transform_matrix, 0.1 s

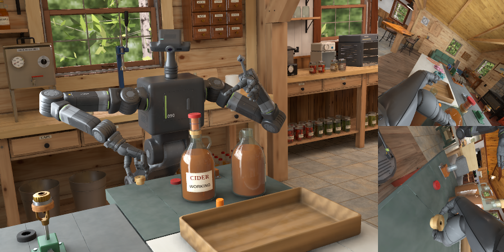R 374 -318 842, 47 -7 -88, 14 99 0, 22, tips 15 21 124, 16 72 125, 6 44 67, -10 40 60, -21 40 54. L 472 77 1131, 26 -92 -30, -97 -23 -12, 96, tips 15 12 123, 21 -106 124, 4 -106 125, -13 -107 122, -28 -104 102. Base. Camera 1828 -832 1375, -87 44 -22, 46 88 -6
right matrix: -0.874 0.138 0.466 0.374 0.121 0.990 -0.066 -0.318 -0.470 -0.002 -0.882 0.842; gripper: 0.022; thumb: 0.015 0.021 0.124; index: 0.016 0.072 0.125; middle: 0.006 0.044 0.067; ring: -0.010 0.040 0.060; little: -0.021 0.040 0.054
left matrix: -0.046 -0.966 0.256 0.472 -0.317 -0.229 -0.921 0.077 0.947 -0.124 -0.295 1.131; gripper: 0.096; thumb: 0.015 0.012 0.123; index: 0.021 -0.106 0.124; middle: 0.004 -0.106 0.125; ring: -0.013 -0.107 0.122; little: -0.028 -0.104 0.102
base: 0.000 0.000 0.000

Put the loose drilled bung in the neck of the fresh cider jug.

right matrix: -0.878 0.102 0.468 0.379 0.090 0.995 -0.049 -0.310 -0.470 -0.001 -0.882 0.895; gripper: 0.007; thumb: 0.016 0.036 0.121; index: 0.017 0.058 0.122; middle: 0.006 0.044 0.065; ring: -0.010 0.040 0.058; little: -0.021 0.041 0.053
left matrix: -0.046 -0.966 0.256 0.471 -0.317 -0.229 -0.920 0.077 0.947 -0.124 -0.296 1.131
